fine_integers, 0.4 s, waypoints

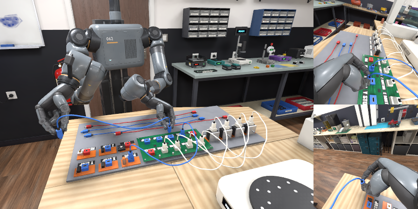R 625 -377 178, 70 7 -71, -16 -96 -24, 0, tips 14 35 122, 24 58 125, 6 45 63, -14 43 56. L 605 9 62, 69 -14 -71, 6 -97 25, 1, tips 14 -34 123, 24 -58 125, 6 -45 63, -14 -43 56. Base. Camera 1139 -344 444, -80 44 -41, 49 87 -1
62483,-37684,17760,-27391,3563,-11015,39,1424,3465,12245,2448,5795,12471,560,4512,6282,-1354,4263,5624,60455,890,6194,27159,2192,10860,58,1439,-3429,12310,2443,-5751,12477,560,-4523,6302,-1355,-4266,5618,0,0,0

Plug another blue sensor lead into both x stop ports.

62412,-37640,17793,-27392,3563,-11013,0,1721,4435,11961,2349,4793,12116,560,4514,6273,-1337,4217,5629,62157,580,5978,27035,2967,10985,55,1812,-4531,12006,2343,-4644,12070,560,-4525,6382,-1340,-4237,5643,54,0,-7
